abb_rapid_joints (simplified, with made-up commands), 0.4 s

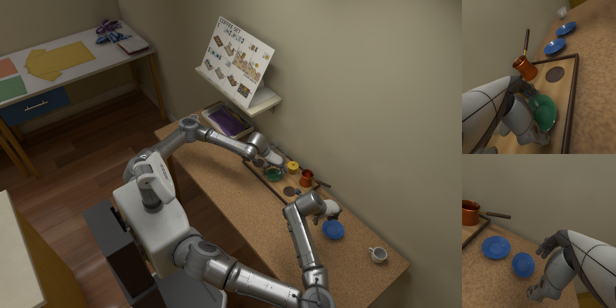R joints 54 75 -46 127 52 -86 77, 625 -333 162, 5 -1 -100, 97 -26 5, 69, tips 12 8 134, 26 93 136, 7 93 135, -11 43 71. L joints 68 42 -67 100 64 -59 26, 693 42 31, -4 4 -100, -68 73 6, 64, tips 12 -10 134, 27 -91 135, 7 -89 135, -11 -47 60. Torso joints 651. Base. Camera -116 -690 1360, 40 54 -74, 79 -61 -1
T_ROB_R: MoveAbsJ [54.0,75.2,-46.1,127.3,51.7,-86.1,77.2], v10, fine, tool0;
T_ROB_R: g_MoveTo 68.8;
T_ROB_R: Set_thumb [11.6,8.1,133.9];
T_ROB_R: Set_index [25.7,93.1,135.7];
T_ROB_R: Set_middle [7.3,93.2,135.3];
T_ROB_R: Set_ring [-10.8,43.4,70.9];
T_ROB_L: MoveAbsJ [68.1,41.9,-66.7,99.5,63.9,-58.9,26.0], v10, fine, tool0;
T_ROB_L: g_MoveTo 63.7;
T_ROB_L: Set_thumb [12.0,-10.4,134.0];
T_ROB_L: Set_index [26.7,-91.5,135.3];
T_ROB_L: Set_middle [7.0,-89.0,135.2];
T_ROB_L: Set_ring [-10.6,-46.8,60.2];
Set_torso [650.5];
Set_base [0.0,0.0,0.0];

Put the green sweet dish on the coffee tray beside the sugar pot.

T_ROB_R: g_MoveTo 69.1;
T_ROB_R: Set_thumb [11.9,7.8,133.9];
T_ROB_R: Set_index [25.7,92.6,135.7];
T_ROB_R: Set_middle [7.3,93.3,135.4];
T_ROB_R: Set_ring [-11.3,44.0,70.2];
T_ROB_L: MoveAbsJ [68.1,41.9,-66.8,99.4,64.0,-59.0,25.9], v10, fine, tool0;
T_ROB_L: g_MoveTo 62.2;
T_ROB_L: Set_thumb [12.0,-10.2,134.0];
T_ROB_L: Set_index [26.8,-91.0,135.3];
T_ROB_L: Set_ring [-10.6,-46.1,60.6];
Set_base [0.1,-0.2,0.0];
